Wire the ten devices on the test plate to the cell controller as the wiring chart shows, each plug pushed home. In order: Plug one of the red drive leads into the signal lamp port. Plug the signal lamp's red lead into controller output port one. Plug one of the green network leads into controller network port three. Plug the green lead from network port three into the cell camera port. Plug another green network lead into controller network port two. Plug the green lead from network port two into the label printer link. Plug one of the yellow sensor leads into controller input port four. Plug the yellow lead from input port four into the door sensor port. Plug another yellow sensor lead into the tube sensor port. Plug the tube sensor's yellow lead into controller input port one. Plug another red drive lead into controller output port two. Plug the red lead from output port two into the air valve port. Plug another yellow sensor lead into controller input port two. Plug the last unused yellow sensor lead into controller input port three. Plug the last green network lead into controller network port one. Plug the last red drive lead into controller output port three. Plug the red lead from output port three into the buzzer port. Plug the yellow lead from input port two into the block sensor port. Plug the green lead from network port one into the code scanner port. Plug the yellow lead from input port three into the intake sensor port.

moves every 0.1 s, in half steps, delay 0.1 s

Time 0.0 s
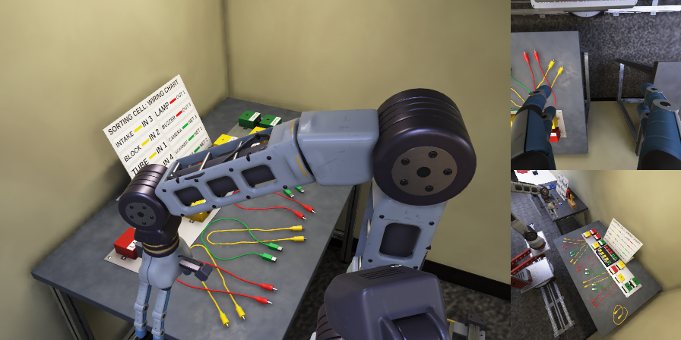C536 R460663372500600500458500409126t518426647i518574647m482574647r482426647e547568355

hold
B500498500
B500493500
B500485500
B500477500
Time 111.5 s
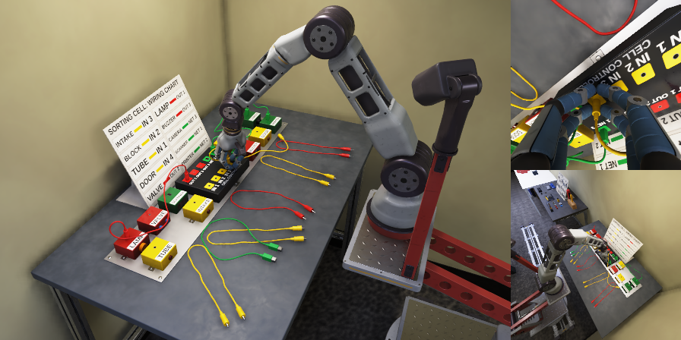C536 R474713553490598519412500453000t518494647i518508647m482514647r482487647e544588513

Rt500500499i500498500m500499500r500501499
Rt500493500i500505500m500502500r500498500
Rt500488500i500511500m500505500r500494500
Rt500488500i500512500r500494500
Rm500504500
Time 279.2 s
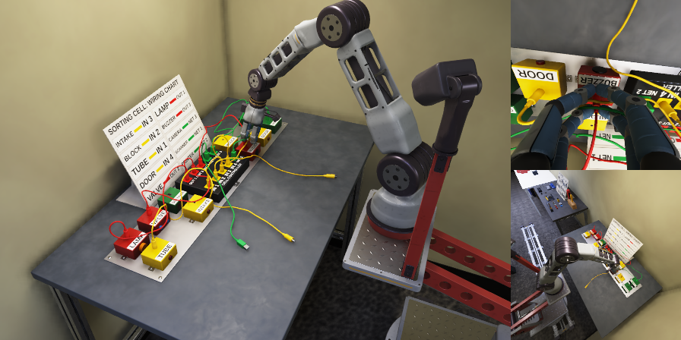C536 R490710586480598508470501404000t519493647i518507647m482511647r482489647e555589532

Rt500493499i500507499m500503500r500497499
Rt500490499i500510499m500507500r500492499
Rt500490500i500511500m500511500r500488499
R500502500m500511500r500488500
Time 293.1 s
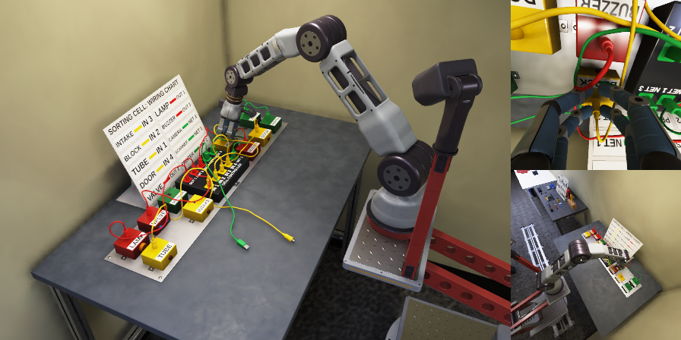C536 R469712597478597506470499405005t519490646i518510647m482512647r482488647e543602539

R504526498
R502520498m500471485
R504520498r500528485
hold
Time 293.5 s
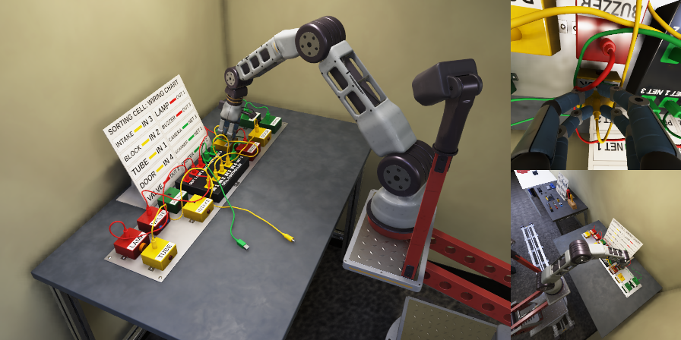C536 R469713597478597506470499405005t519490646i518510647m482512646r482489646e542603540

hold
R502510498m500470485r500528486
R500500500t500501500i500498500m500484494r500515494
R500500500t500505500i500495500m500495499r500504499
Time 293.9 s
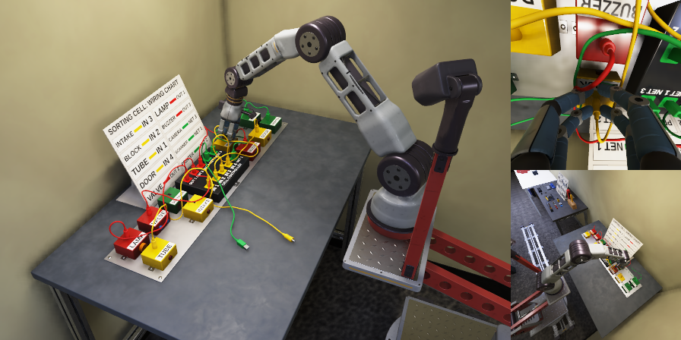C536 R469713597478597506470499405004t519490646i518510647m482512646r482489646e543602540

Ri500495500m500498500r500501500
Rt500505500i500495500m500499500r500501500
Rt500496500i500503500m500497499r500502500
Rt500492500i500507499m500500499r500499499
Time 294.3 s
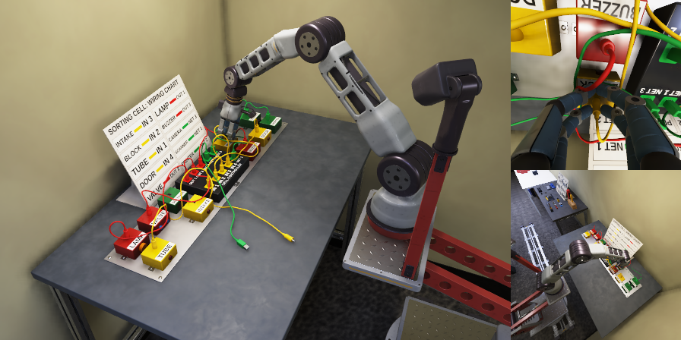C536 R469713597479598505470499405000t519493647i518507647m482514648r482487647e542603540

Rt500489500i500510499m500503499r500495499
Rt500490500i500511500m500506499r500492499
Rm500507499
Rm500504500r500496500
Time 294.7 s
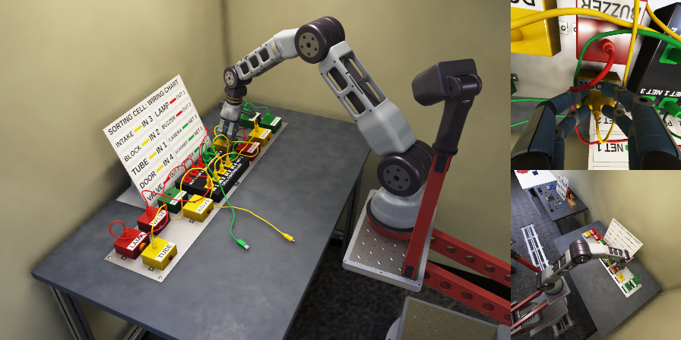C536 R469713597480598505470499405019t519482647i518517647m482517646r482482646e542603540

Rr500499500
hold
Rm500499500r500501500
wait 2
R500490500
R500478500
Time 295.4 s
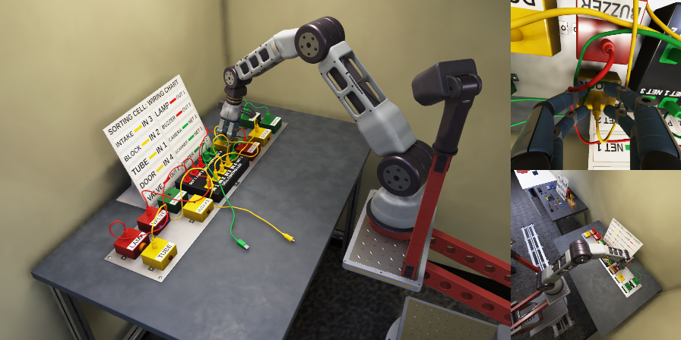C536 R469713597480598505470499405023t519480647i518520647m482519646r482480646e542603540

R500458500
R500442498
R501434486498502498500
R502438468495504492500
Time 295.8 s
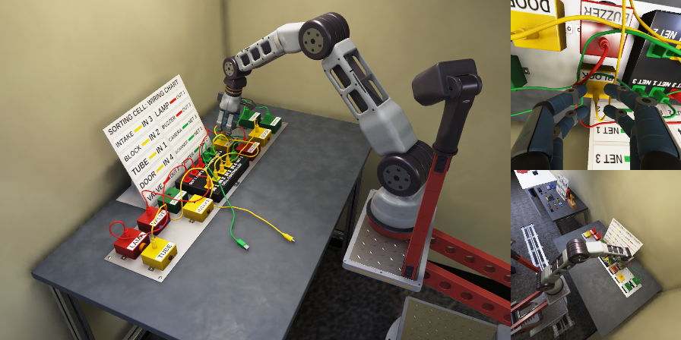C536 R469703596480598505470499405024t519480647i518520647m482519646r482480646e545599538

R506448442491506485500
R509464418487508481500t500502500i500498500m500499500r500501500
R511478396483510477500t500503499i500496499m500497499r500503499
R511486387484512473500t500507497i500489496m500490497r500509497
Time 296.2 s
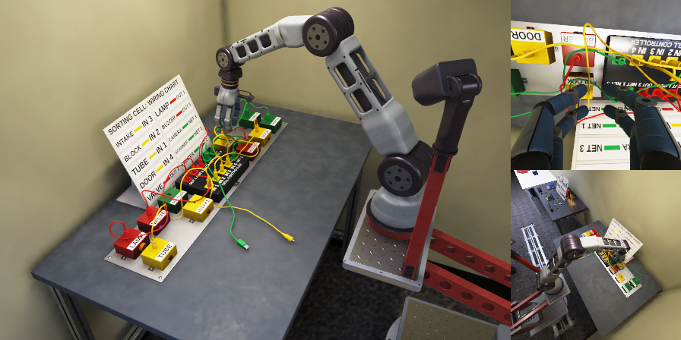C536 R471693581491600498465495407022t519481647i518519647m482519646r482481646e546594531

R512488383482512471500t500501500i500499500m500500501r500500501
R514490383482512471500t500504499i500495498m500495499r500505499
R512492383482512471500t500497502i500505502m500504502r500497502
R512496385482512471500
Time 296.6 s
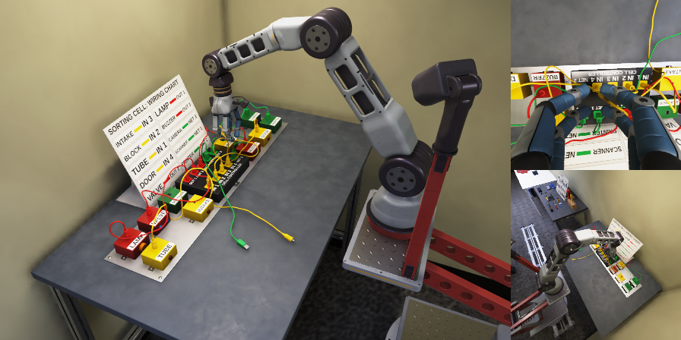C536 R475690555511598486455493411012t519485646i518514645m482514646r482485646e543592522

R511504387480512473500
R511512387480512473500
R511522389482512471500
R509530388482512471500
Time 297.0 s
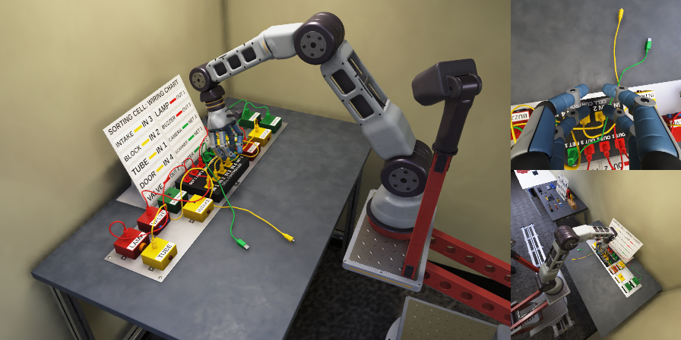C536 R477691530529591472446491417019t519482647i518517647m482517647r482483647e539593515

R509534388482514473500
R511532389482514473500
R511534389480512473500
R511534389480512473500
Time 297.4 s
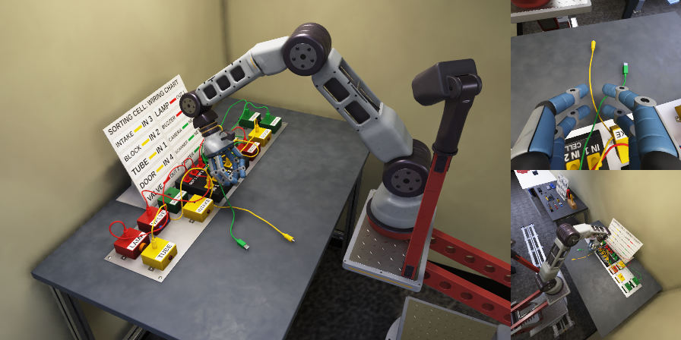C536 R480697505544579457436494423019t519482647i518518647m482517647r482483647e531598510

R509536388482512473500
R509536392482512473500
R510540408483512477500
R509544426487510481500
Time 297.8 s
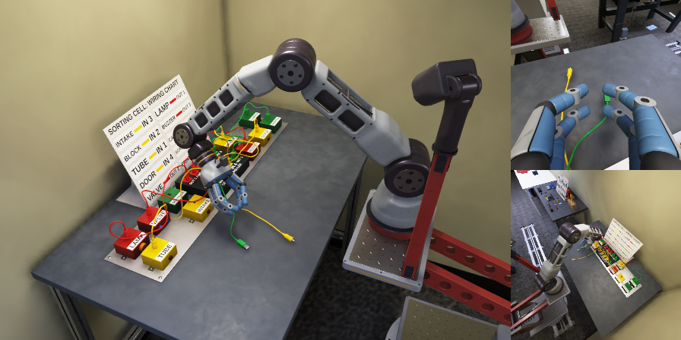C536 R483704481554562444429498429019t519482647i518518647m482517647r482483647e522605504

R505546450491506487500
R502544474494504494500
R501532490
R500522498
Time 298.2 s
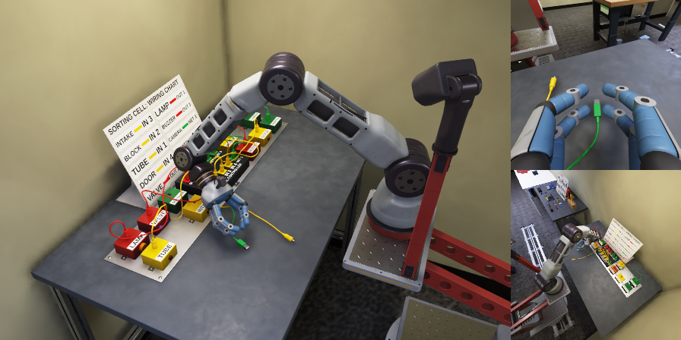C536 R484714472557554438426500432019t519482647i518518647m482517647r482483647e515613501

R500510500
hold
R500500500
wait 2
R500506498500498500500
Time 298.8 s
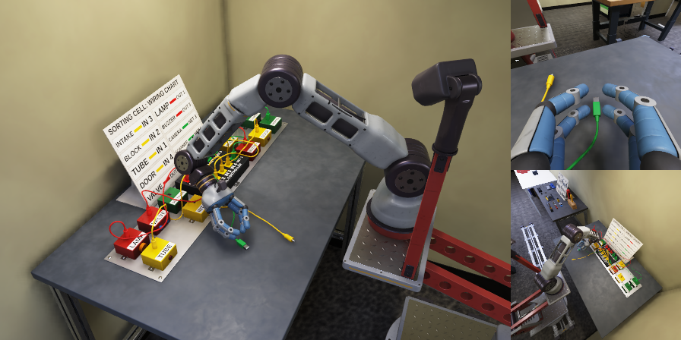C536 R484716472556554438426500433019t519482647i518518647m482517647r482483647e514615501

R502514496500496500500
R502520494500494498500
R502524496
R500526498500498500500
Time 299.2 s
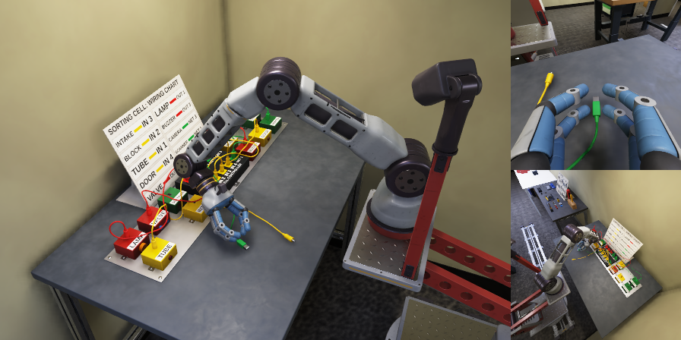C536 R484718471558554439428500431019t519482647i518518647m482517647r482483647e513617500

R500522500
R500518500
R500512500
R500506500
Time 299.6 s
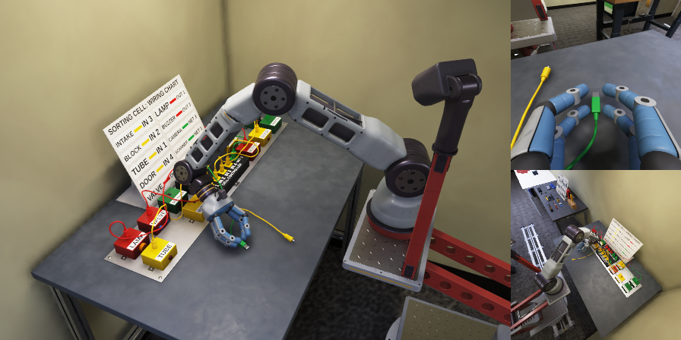C536 R484723471559554440429500430019t519482647i518518647m482517647r482483647e510620500

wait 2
R500502500
Rt500503500i500498500m500498500r500502500
Rt500506500i500495500m500495500r500505500
hold
Rt500506500i500495500m500494500r500506500
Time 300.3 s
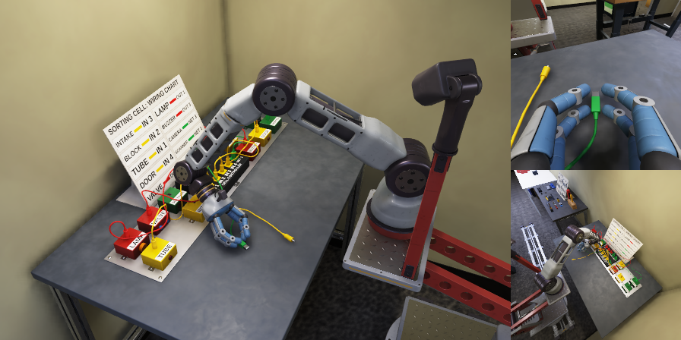C536 R484723471559554440429500430013t519486647i518515647m482516647r482485647e510620500

R502502500t500506500i500495500m500494500r500506500
Rt500506500i500495500m500498500r500501500
Rt500506500i500495500m500499499
Ri500495500r500500499
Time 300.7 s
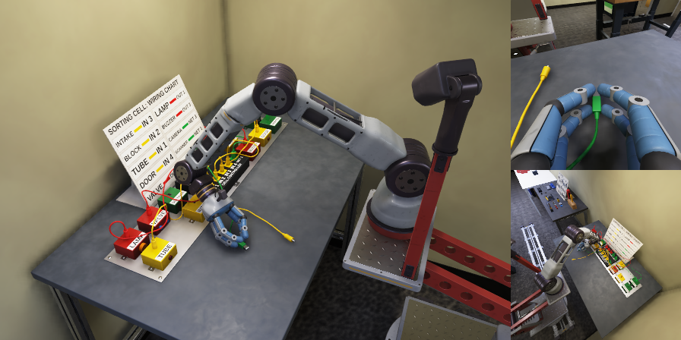C536 R484723471559554440429500430000t519493647i518510647m482515648r482487648e511620500

Rt500496500i500501500m500494499r500504499
hold
Rm500493499
Rm500492499r500505499
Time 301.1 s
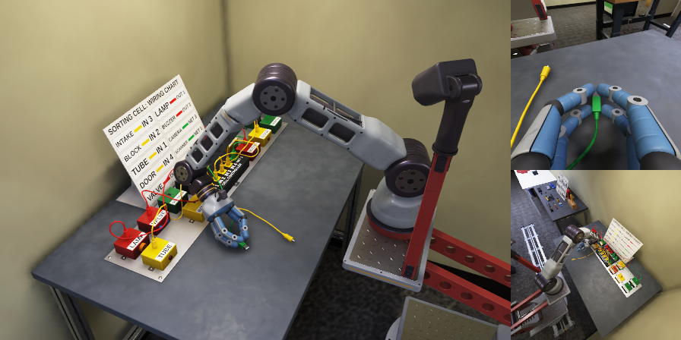C536 R484723471559554440429500430002t519491647i518509647m482514648r482487647e510620500

Rm500492498
R502498500m500491498r500506498
R502490500m500491497r500507498
R500474500m500491497r500507497
R500460500m500491496r500508497
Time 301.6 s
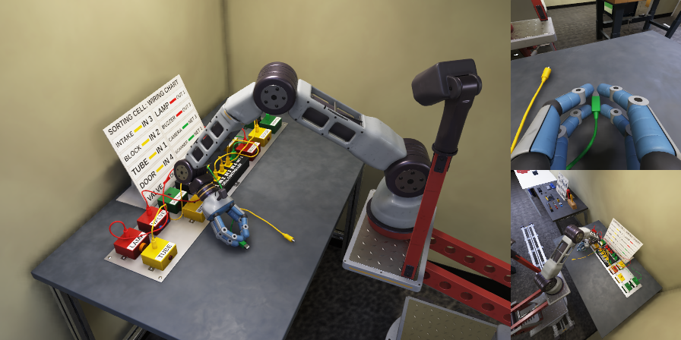C536 R484721471559554440429500430004t519490647i518510647m482513648r482486648e511619500

R500460500m500490496r500509497
R500466500r500509497
R500482500m500490496r500510496
Rm500489495r500511496
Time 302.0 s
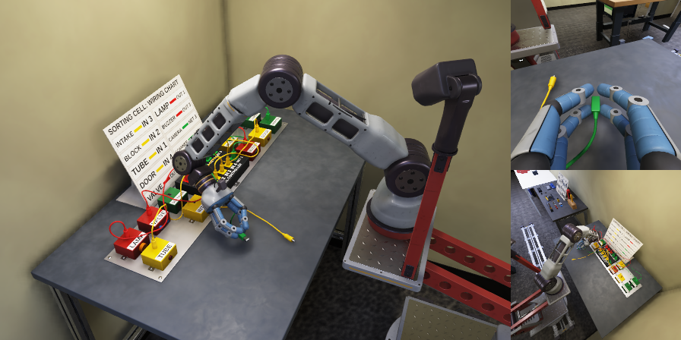C536 R484714471559554440429500430004t519490647i518510647m482512648r482486648e514614499

R498500500r500511495
Rr500512495
Rm500488495
Rr500513495
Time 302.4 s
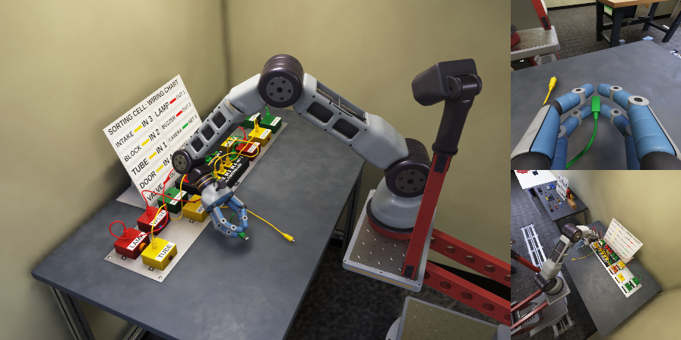C536 R484713471559554440429500430004t519490647i518510647m482512647r482487647e514614499

R500500500502500500500m500488495
R496494502506502500500m500487494r500514494
R490484505510506503500
R479472513520512503500r500515494
R471460518532518504500m500486494r500515494
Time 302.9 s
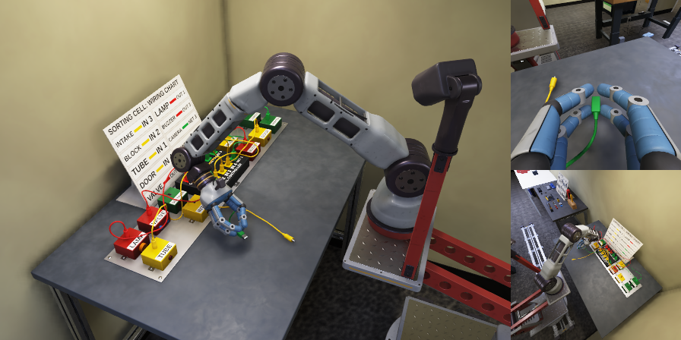C536 R483712471557557441427502431004t519490647i518510647m482512647r482487647e516612499

R463450522540522507500
R458444523544524509500m500485493r500516493
R454444525544526509500
R454444525546526509500m500484493r500517493
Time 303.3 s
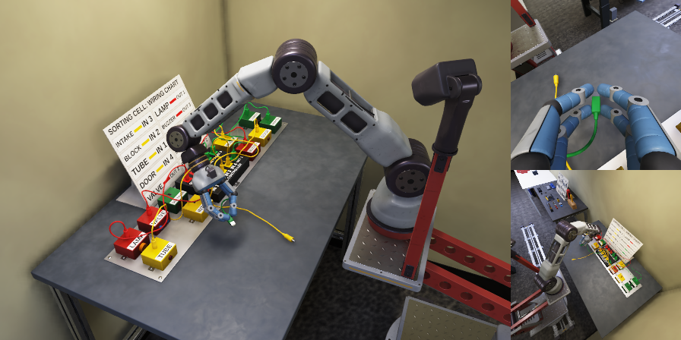C536 R475702476546574451417516447004t519490647i518510647m482513647r482487647e523602497

R454446525546526507500
R452448525546526507500r500518493
R448460529546524509500m500483493
R446470531544524509500r500518492
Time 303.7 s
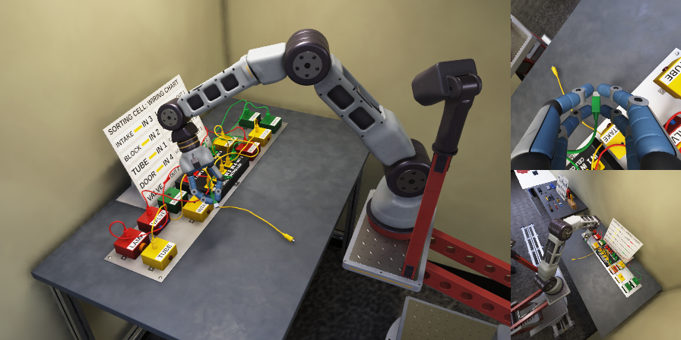C536 R465691483533590472408525472004t519490647i518510647m482512647r482487647e529596493

R442484536544526507500r500519492
R437496538546526507500m500482493
R433504542546524509500m500482492r500519491
R433508544546524509500m500481492r500520491
